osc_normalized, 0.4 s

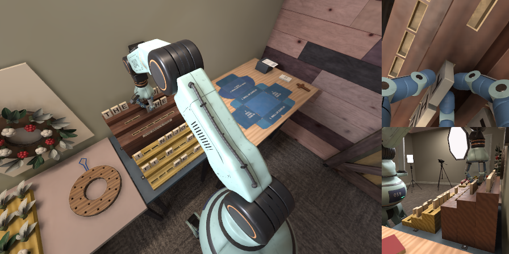R 620 -20 206, 2 -1 -100, 100 -2 2, 19, tips 0 -21 146, 13 9 145, -12 9 145. Base. Camera 29 164 790, 46 -37 -80, -63 -78 0

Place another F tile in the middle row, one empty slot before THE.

[0.006, 0.003, 0.124, 0.000, 0.000, 0.000, 0.53, 0.000, -0.010, 0.002, 0.021, 0.004, 0.002, -0.016, 0.003, 0.002, 0.000, 0.000, 0.000]
